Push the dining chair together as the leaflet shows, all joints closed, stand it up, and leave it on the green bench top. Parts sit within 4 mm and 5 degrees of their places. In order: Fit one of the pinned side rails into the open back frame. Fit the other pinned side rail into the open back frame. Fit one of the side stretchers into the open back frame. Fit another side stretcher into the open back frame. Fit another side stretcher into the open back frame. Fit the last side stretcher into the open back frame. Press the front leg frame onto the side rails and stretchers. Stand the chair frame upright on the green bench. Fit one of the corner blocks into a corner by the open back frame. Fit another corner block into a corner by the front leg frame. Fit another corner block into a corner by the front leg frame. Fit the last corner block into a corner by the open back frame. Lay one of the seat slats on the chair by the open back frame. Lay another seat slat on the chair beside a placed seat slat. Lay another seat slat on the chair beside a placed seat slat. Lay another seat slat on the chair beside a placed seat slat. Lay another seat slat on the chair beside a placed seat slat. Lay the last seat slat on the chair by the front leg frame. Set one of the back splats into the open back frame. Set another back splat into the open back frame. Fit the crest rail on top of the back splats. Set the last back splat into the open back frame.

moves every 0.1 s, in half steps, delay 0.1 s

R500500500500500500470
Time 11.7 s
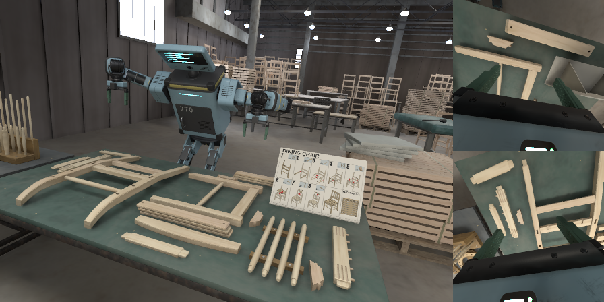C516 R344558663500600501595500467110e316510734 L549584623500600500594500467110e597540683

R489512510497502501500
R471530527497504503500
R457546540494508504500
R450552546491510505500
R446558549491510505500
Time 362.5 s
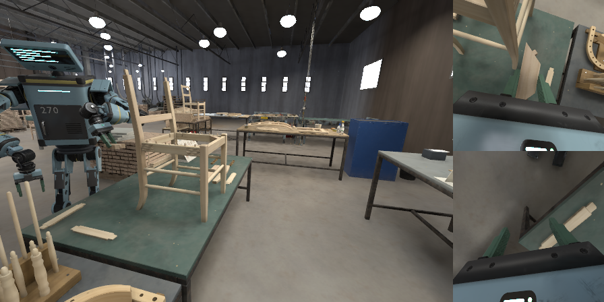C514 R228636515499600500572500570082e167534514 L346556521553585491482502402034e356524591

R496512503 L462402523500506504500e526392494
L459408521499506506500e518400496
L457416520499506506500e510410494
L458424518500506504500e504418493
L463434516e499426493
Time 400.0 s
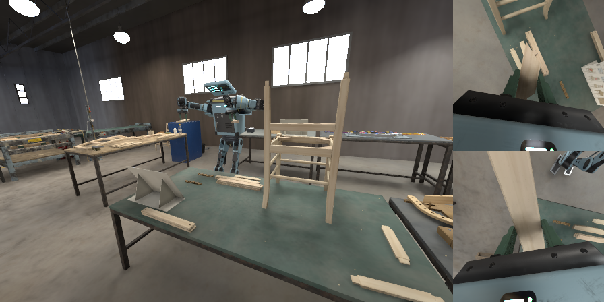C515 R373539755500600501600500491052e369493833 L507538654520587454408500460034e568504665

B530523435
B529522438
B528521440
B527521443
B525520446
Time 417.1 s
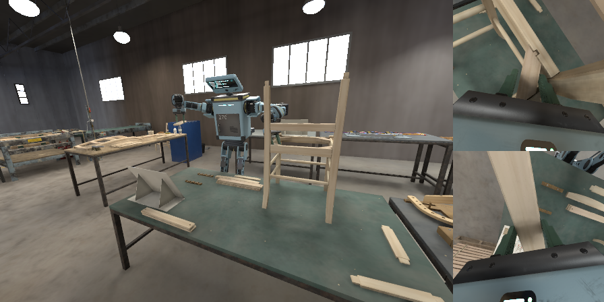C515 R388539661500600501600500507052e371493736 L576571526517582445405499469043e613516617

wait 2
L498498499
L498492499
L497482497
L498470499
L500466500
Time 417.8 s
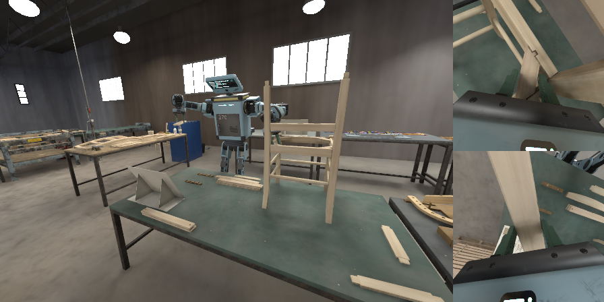C515 R388539661500600501600500507052e371492736 L576569526517582445405499469043e613515617

L502478501
hold
hold
hold
R502498471499492504500 L500480500
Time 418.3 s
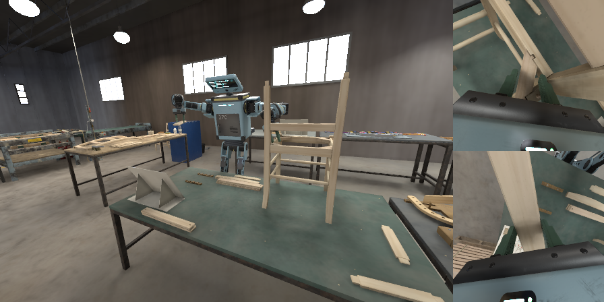C515 R388539661500600501600500507052e371493736 L576565526517582445405499469043e613514617

R504498441497484510500 L500460500
R505498423497480512500 L501454498
R504498418497478512500 L501460498
R506498419497478512500 L500474500
R506498419497478512500e526486430 L499488502
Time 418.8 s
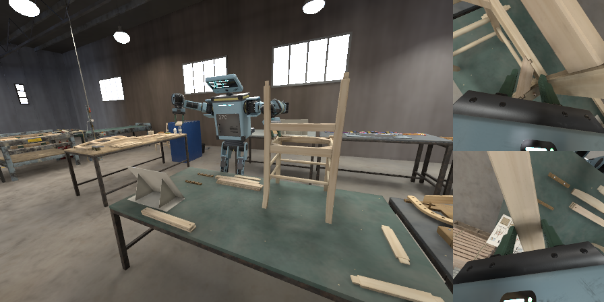C515 R389539642491600498596509525052e375490718 L576555526517582445405499469043e614511617

R505496423495478511500e528486437
R503496430495482509500
R503498459496488505500
hold
R499498502
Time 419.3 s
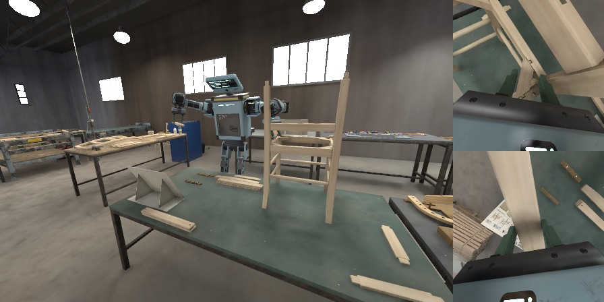C515 R390539628485599494591516538052e380489707 L576555526517582445405499469043e614511617

R499496502
hold
B500502503
R500500500 B500505508
B500509513
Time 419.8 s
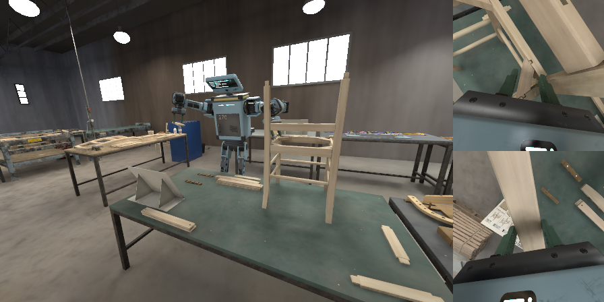C515 R391539627486599493591516538052e381489705 L578555526518582445405499468043e615511618

B500513518
B499517524
L502502499 B499520529
B499523533
B499526537
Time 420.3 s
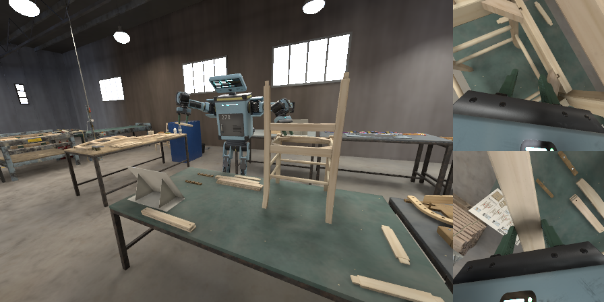C515 R409539612486599492587516547052e391489689 L604555530523582447409499460043e633511624

B499529541
B499531545
B498533548
B498536551
B498537553
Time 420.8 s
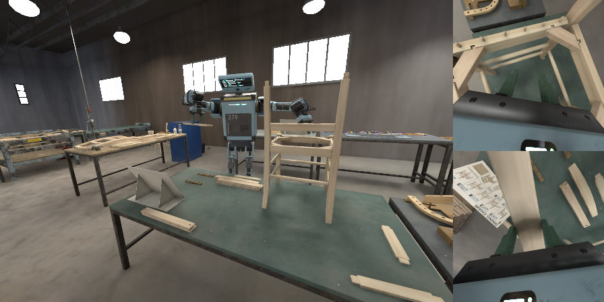C515 R443539590488599490578516561052e413489663 L651555542532582452417499445043e662511640

B498538554
B498538556
B498539557
B498539556
B497539555
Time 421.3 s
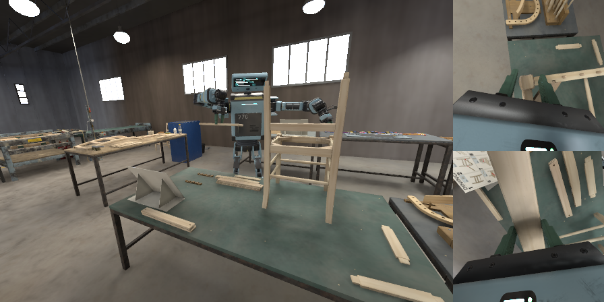C515 R491539571490599488563516576052e445489636 L703555567541582459430499428043e694511666

B497538554
B498537554
B498535552
B498533548
B499531545
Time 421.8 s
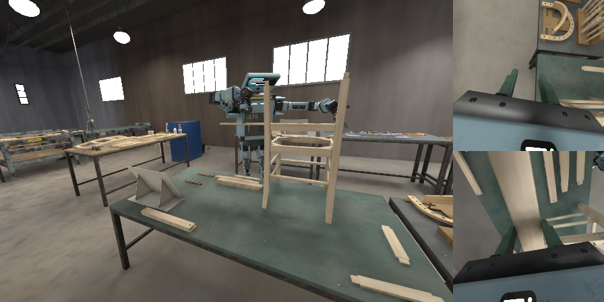C515 R538539563493599486547516587052e480489618 L747555601548582468445499416043e718511696

B499528541
B499526538
B499524533
B499520528
B500516524
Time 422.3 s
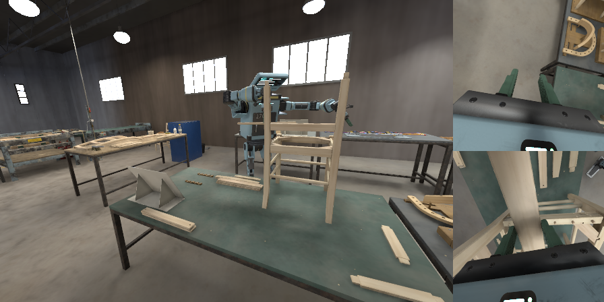C515 R570539563495599485535516592052e506489610 L773555629552582474457499410043e732511719

B500513519
B500509513
B500505507
B501503503
B507504498
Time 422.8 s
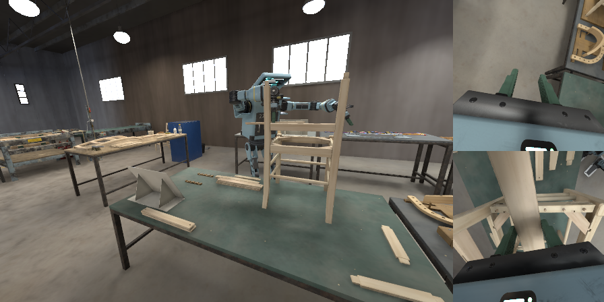C515 R581539564495599485531516594052e515489608 L780555638553582477461499408043e735511726

B516508495
B527513491
B537518489
B546522486
B552525484
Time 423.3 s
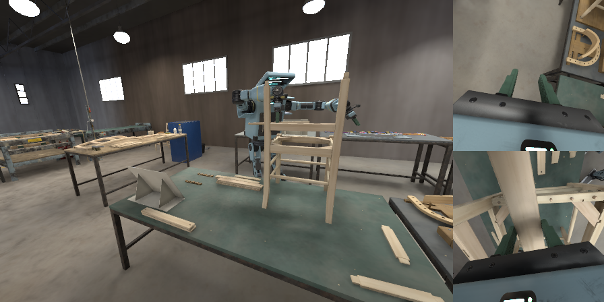C515 R588539553495599485535516592052e524489599 L790555620552582475458499409043e748511709

B556527483
B559528482
B560528481
B559528481
B556527483
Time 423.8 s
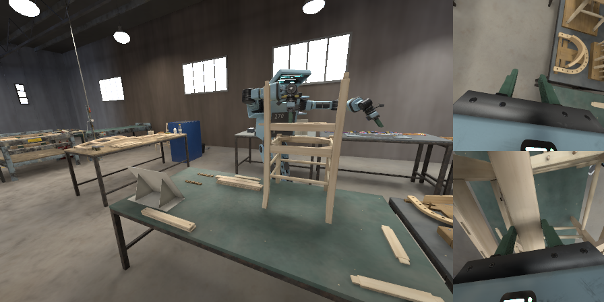C515 R603539529494599485541516590052e541489579 L808555582550582472452499412043e773511675

B552525484
B545521486
B538518488
B529514491
B518509494
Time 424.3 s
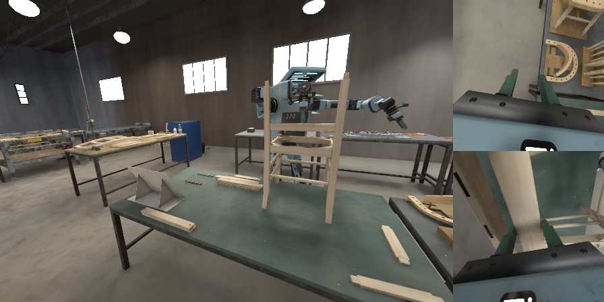C515 R612539510493599486545516588052e553489565 L820555554549582469448499415043e789511648

hold
hold
hold
hold
hold
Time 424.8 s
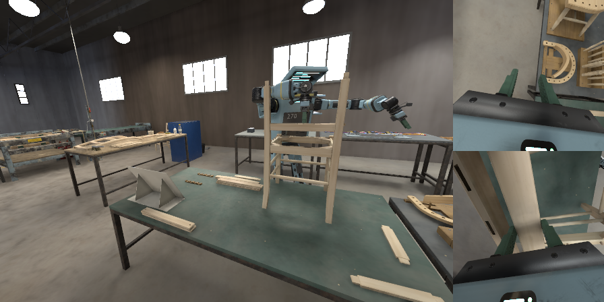C515 R612538510493599485546516587052e554489564 L820554553549582469447499415043e790511646

hold
hold
hold
hold
hold
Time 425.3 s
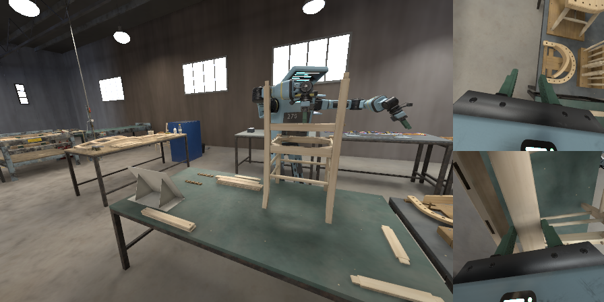C515 R612539510493599485546516588052e554489564 L821555552549582469447499415043e790511646

R499490527501500502500
R495480555503502505500
R492474573502502507500
R492478579504502507500
R494496573504502507500e480488513
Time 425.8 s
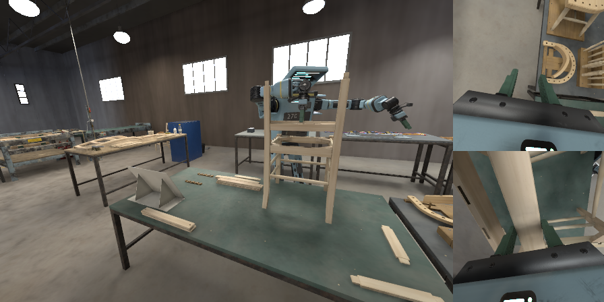C515 R611534524488599487546517587052e549486566 L821555552549582469447499415043e790511646

R496516557503502503500
R496542507501500498500
R496556455496498491500
R493562429496500491500
R492556425497500495500
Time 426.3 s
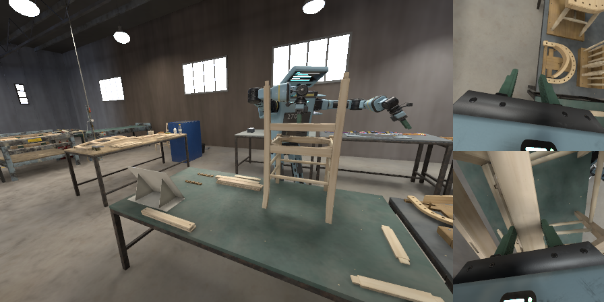C515 R610545522492599487547516587052e547491566 L821555552549582469447499415043e790511646

R492552431
R493550442e520520487
R497548466e513516491
R500544485e505516497
R501528498
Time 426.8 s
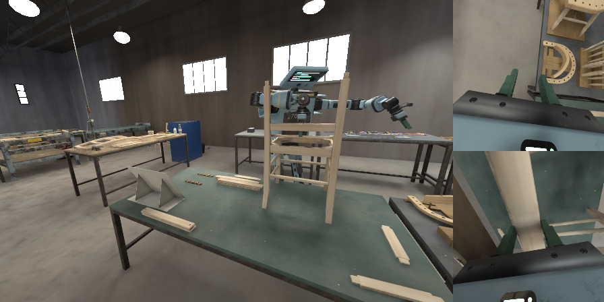C515 R608559510492599486547516587052e551498563 L821555552549582469447499415043e790511646

hold
hold
hold
R500500500
R498504501
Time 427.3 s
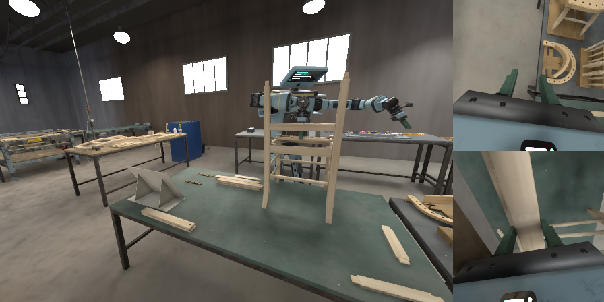C515 R608560510492599486547516587052e551498563 L821555552549582469447499415043e790511646

R497508503
R498510501
R500510500
R500510500
R500510500500498500500
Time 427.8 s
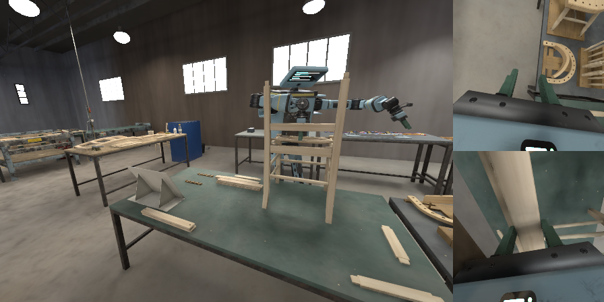C515 R608563511492599486547516587052e550499563 L821555552549582469447499415043e790511646

R500508500
R500508500
R500508500
R500508500
R500506500
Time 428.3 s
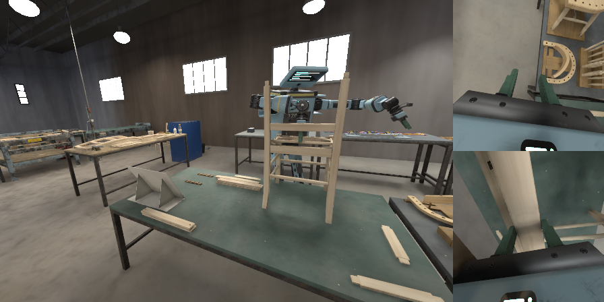C515 R608565511492599486546516587052e550500563 L821555552549582469447499415043e790511646

R500508500
hold
hold
hold
R500498500500500500510
R500498500500500500509
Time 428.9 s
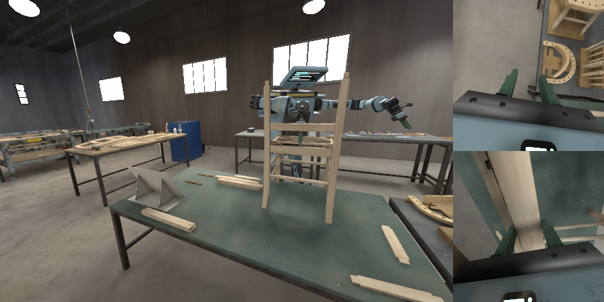C515 R608567511492599486546516587052e550501563 L821555552549582469447499415043e790511646

hold
hold
R500502500
hold
R500498500
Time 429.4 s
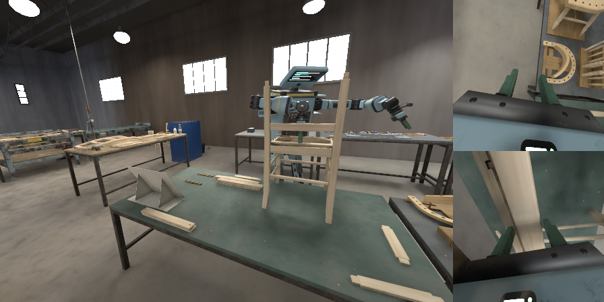C515 R608566511492599486546516587061e550501563 L821555552549582469447499415043e790511646

R500480500
R500466500
R500474500
hold
hold
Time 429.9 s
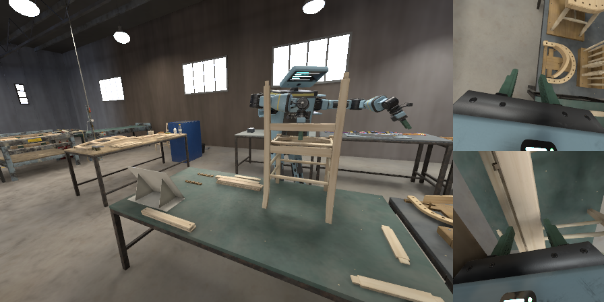C515 R608562511492599486546516587061e550499563 L821555552549582469447499415043e790511646

hold
R500472500
R501448502501500498522e499474504
R509454513504496493500
R517480528510494488500
R522502539516490480500
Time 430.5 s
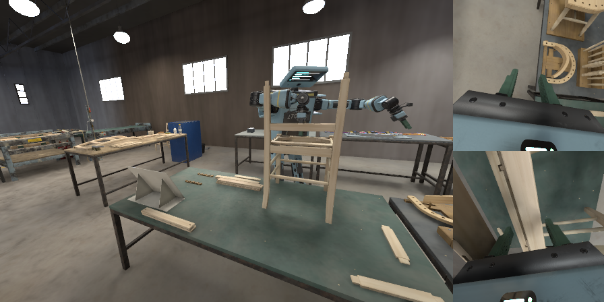C515 R609554512496599488545512588081e549496565 L821555553549582469447499415043e790511646

R522512548518488472500
R514514552517488469500
R504506553516488467500
R487498553514488465500
R469492551512490464500
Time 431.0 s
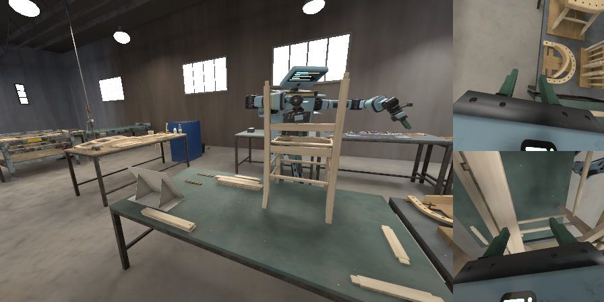C515 R613556526523597504535488593083e537503571 L821555552549582469447499415043e790511646

R444486553507494467500
R425478554500496469500
R413472552496496476500
R409468551492496485500
R411466550487494494500
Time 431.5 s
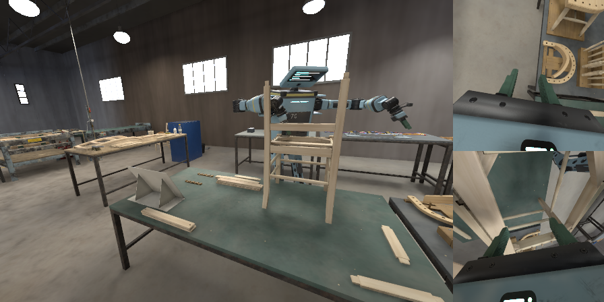C515 R595550540548588507526478594083e515506595 L821555552549582469447499415043e790511646

R416464549485494500500
R423460551484490506500
R433458552482488512500
R449460548483486516500
R464466540487484517500
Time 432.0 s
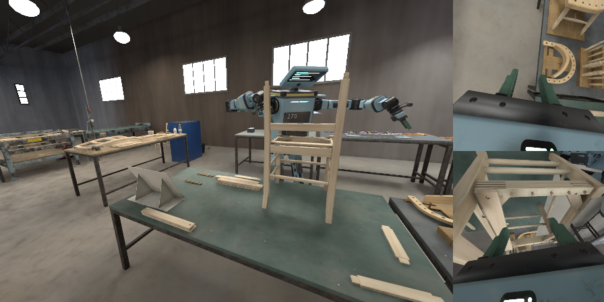C515 R574539553544590497518495598083e505506617 L821555552549582469447499415043e790511646

R481482522493490510500
R494494507
hold
hold
B500499499
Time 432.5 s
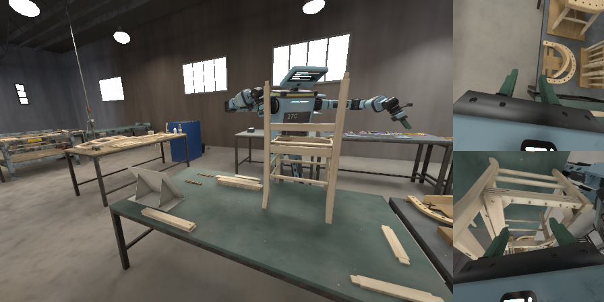C515 R571536558539592495512500599083e505506620 L821555552549582469447499415043e790511646

B498496492
B495489478
B492481462
B489474449
B487470441
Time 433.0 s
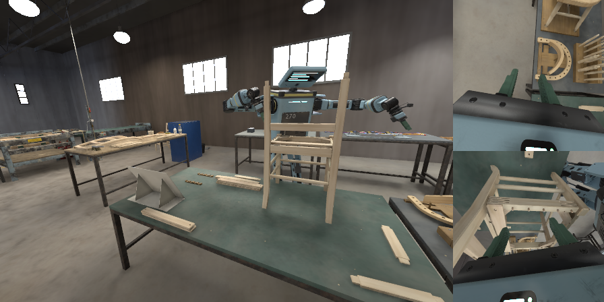C515 R558536565538592492520500598083e494506636 L807555540546582465441499419043e781511633

B486469437
B487470438
B488472442
B490477453
B493483466
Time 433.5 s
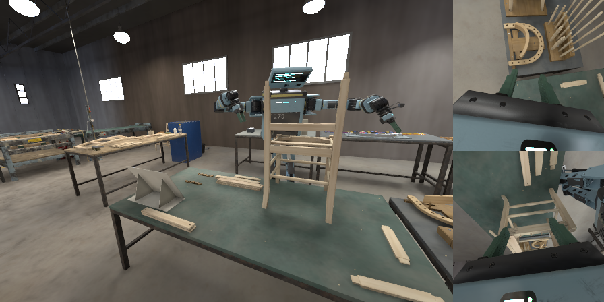C515 R523536592536592484541500591083e478506673 L759555512537582456424499435043e757511609

B496491481
hold
hold
hold
hold
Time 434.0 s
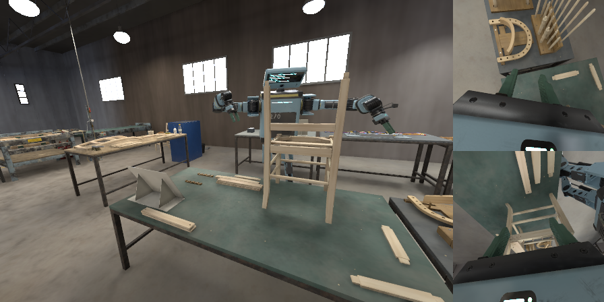C515 R517536598535592482546500589083e476506679 L750555507535582454421499438043e753511606

hold
hold
hold
hold
R500530500
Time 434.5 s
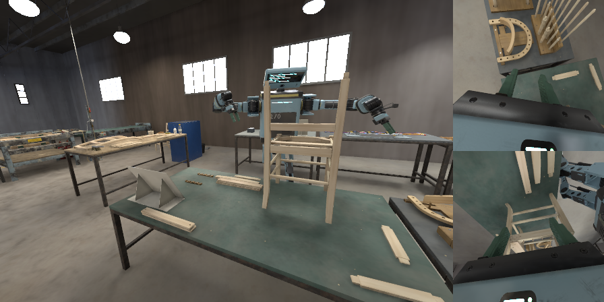C515 R517536598535592482546500589083e476506679 L749555507535582454421499438043e753511606

R498562501
R498580501
R498586499
R498592501
R496598501
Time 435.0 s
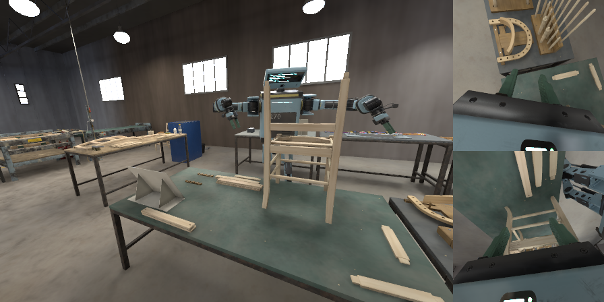C515 R516554598535592482546500589083e476507682 L749555507535582454421499438043e753511606

R496602501
R496602501
R495602503
R495602503
R496604501
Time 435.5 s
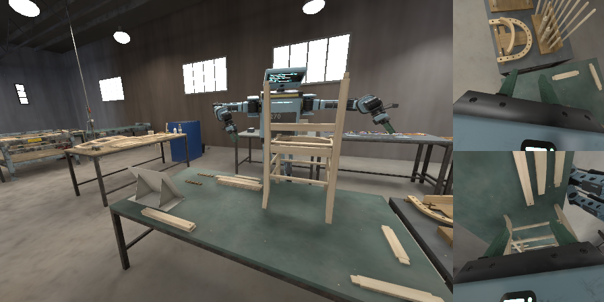C515 R515582599535592483546500589083e476508679 L749555507535582454421499438043e753511606

R496604501
R496604501
R498604499
R498604499
R498602499e505530445
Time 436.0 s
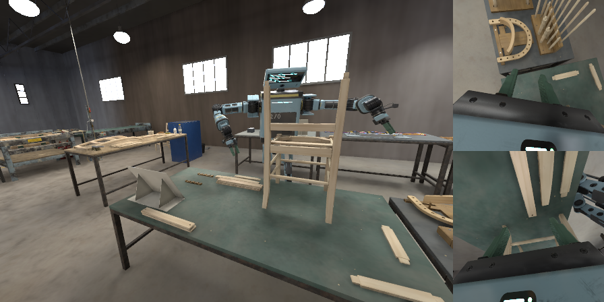C515 R514610599535592483545500589083e476515667 L749555507535582454421499438043e753511606

R500602500
R499596496
R502596501
R502588499
R505582497
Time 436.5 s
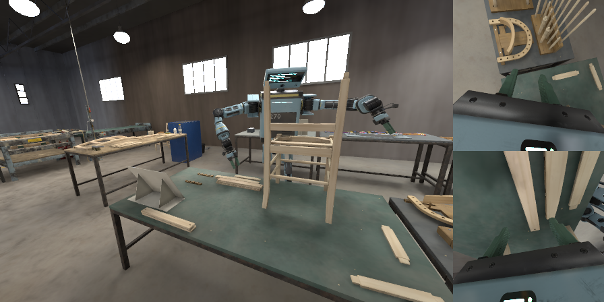C515 R515637599535592483545500589083e479527653 L749555507535582454421499438043e753511606

R505568495499502502500
R503540497
hold
R500500500
hold
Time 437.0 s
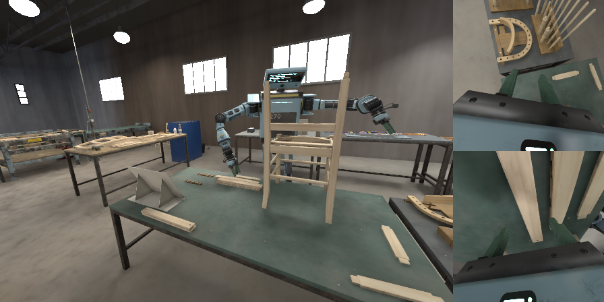C515 R516648599534592482546500589083e482534649 L749555507535582454421499438043e753511606

R500504500
R504520499e508512488
R508540500502498499500e516528482
R508550500e519540483
R508552500e522542488
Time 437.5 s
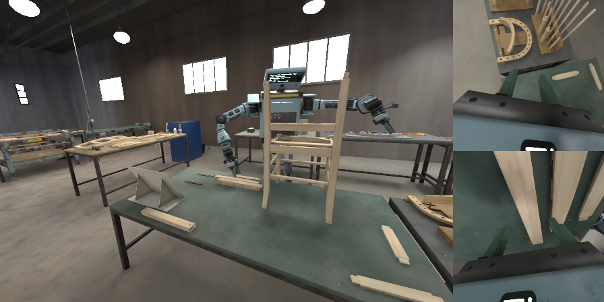C515 R517654599535592483545499589083e485539646 L749555507535582454421499438043e753511606

R507550498e524542488
R507544498
R507538498
R505528497
R502516499
